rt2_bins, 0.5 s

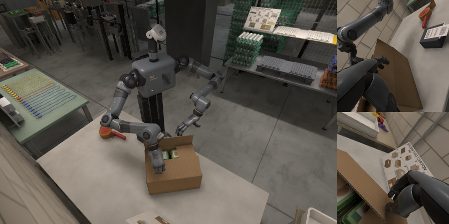R 612 -300 243, -2 1 -100, 97 -25 -2, 12, tips 17 32 124, 25 60 125, 6 60 125, -14 60 121. L 485 -6 246, 19 -7 -98, 13 99 -5, 96, tips 16 37 106, 32 -130 106, 6 -131 108, -20 -129 105. Base. Camera 1086 -507 1154, -63 37 -68, 53 85 -4

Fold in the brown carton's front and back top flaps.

0 128 128 128 128 128 128 208 128 130 127 128 128 128 128 128 128 128 128 128 173 108 116 125 122 129 0 128 128 128 128 128 128 128 128 128 128 127 127 128 128 128
